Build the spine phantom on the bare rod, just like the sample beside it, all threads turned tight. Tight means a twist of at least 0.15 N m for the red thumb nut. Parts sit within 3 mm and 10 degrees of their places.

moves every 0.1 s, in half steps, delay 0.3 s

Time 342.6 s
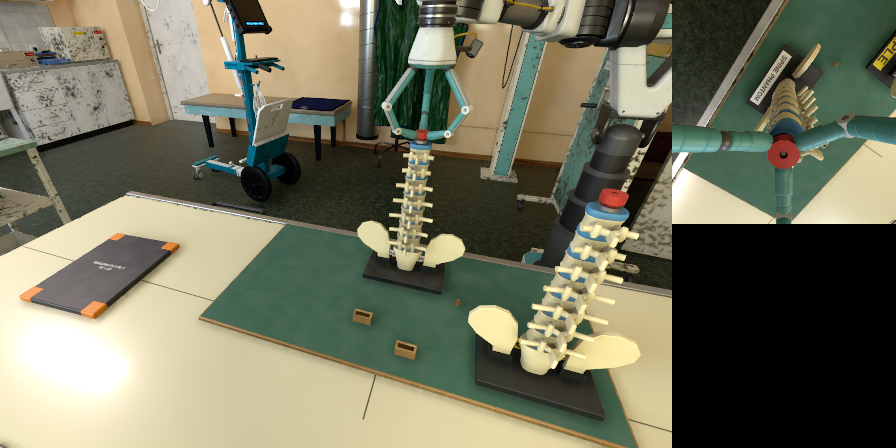C532 R540552406500600500476500403021t500483667i514508667m485508667e577487488

R504496502502378500500i502501500m498501500e503500492
R504498502500354500500t500498499m499501499
R504498502500346500500
R504498502500342500500t500499500i501501500m499501500
R504496502500342500500
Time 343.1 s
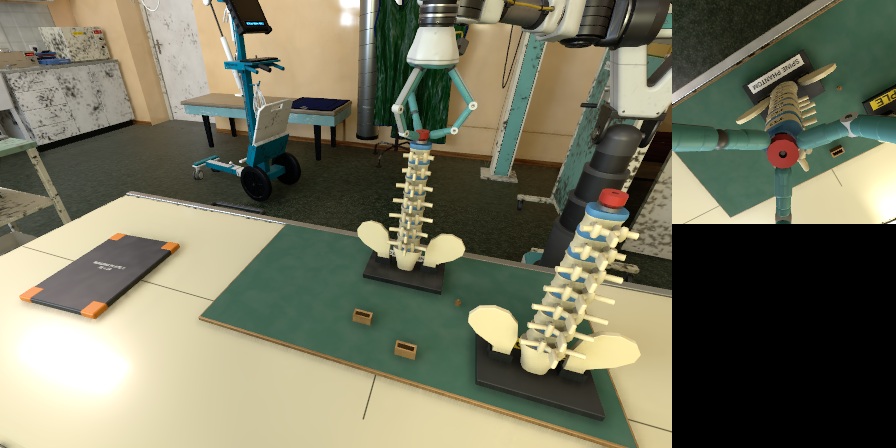C532 R540552406500600501537500407027t500480667i517510667m483509667e577487487

R504496500500340500500
R504496502500340500500e502500498
R504496502500340500500
R504496500498340500500
R504496500500342500500
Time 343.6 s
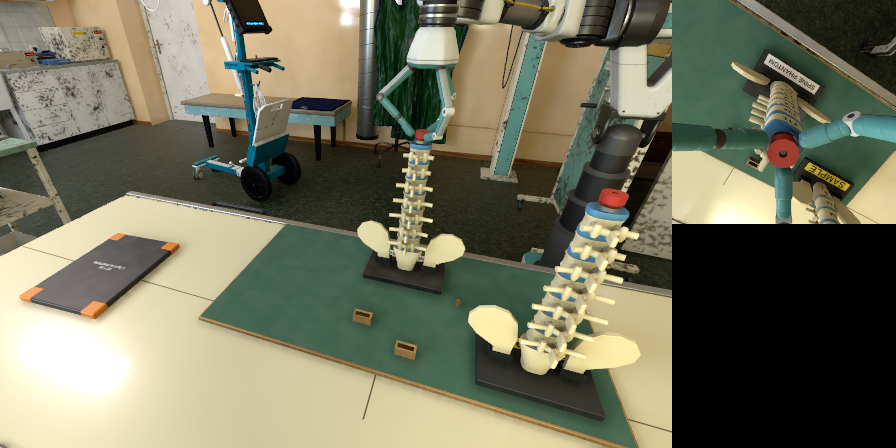C532 R540552406500600500600500490029t500479667i518511667m482510667e577487487

R504498502500342500500
R504498502500342500500
R504498502500340500500
R504496502498340500500e500500498
R502496502498340500500
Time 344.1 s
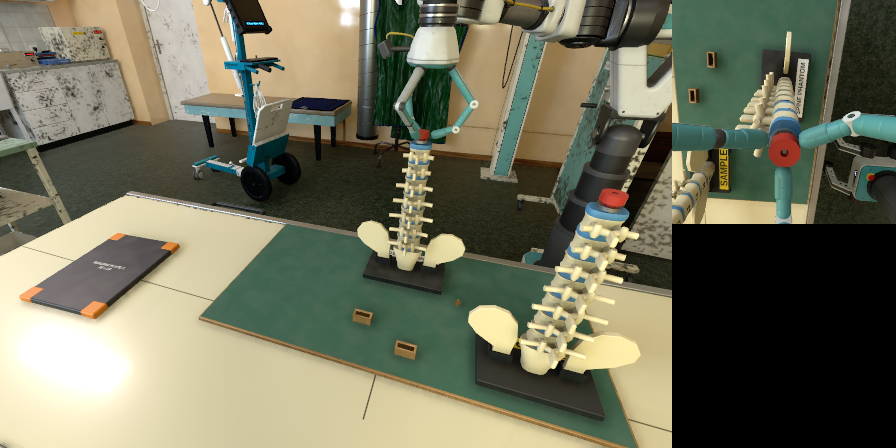C532 R540552406500600500554500584029t500479667i518511667m482510667e577487488

R504496502498340500500
R504496502500342500500
R504498502500342500500
R504496500500342500500
R504496500500340500500
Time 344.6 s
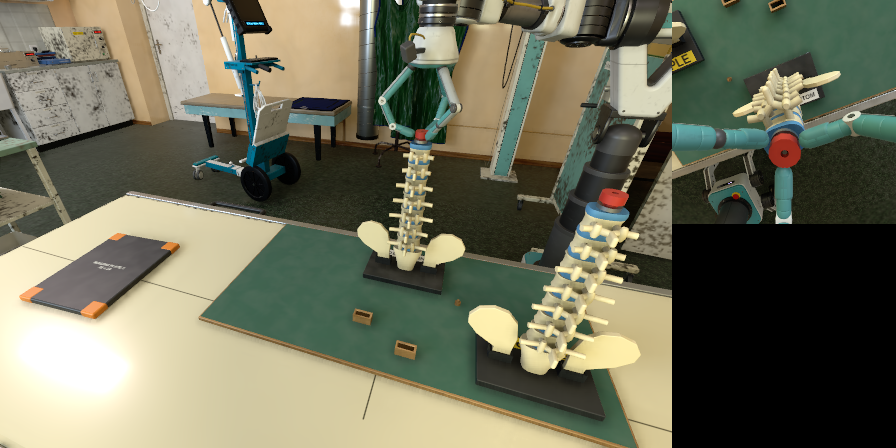C532 R540552406500600500448500586029t500479667i518511667m482510667e577487488

R504496502500340500500
R504498500500340500500
R504498502500346500500e501502492
R504498502500372500500
R502496502500404500500t500502500i498499500m502499500
